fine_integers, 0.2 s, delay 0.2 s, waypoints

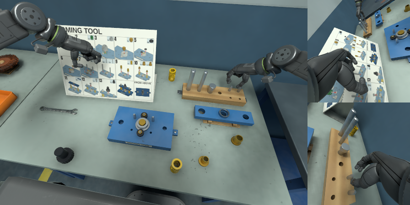R 631 -263 80, 0 0 -100, 60 80 0, 27, tips 13 19 105, 20 59 106, 6 59 106, -8 34 56, -18 32 50. L 516 320 191, 0 0 -100, -53 84 0, 26, tips 13 -13 91, 13 -66 92, 6 -37 63, -9 -34 56, -18 -33 50. Base. Head 9 53. Camera 127 12 546, 59 10 -80, 16 -99 0
63095,-26326,8005,9943,29780,39,2704,1254,1928,10495,1976,5855,10574,578,5930,10578,-821,3408,5551,-1797,3228,4976,51644,32046,19091,8737,-30139,-10,2570,1301,-1316,9093,1310,-6614,9155,557,-3679,6260,-857,-3410,5553,-1822,-3328,4955,0,0,0,1642,9295

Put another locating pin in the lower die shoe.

63304,-26264,5173,9944,29810,-36,1172,1260,2656,10456,1980,4996,10511,579,5010,10515,-824,3421,5555,-1752,3201,4878,51677,32085,19059,8734,-30138,1,2617,1293,-1324,9094,1323,-6543,9182,560,-3682,6184,-863,-3425,5489,-1752,-3338,4880,13,-6,-7,1604,9287
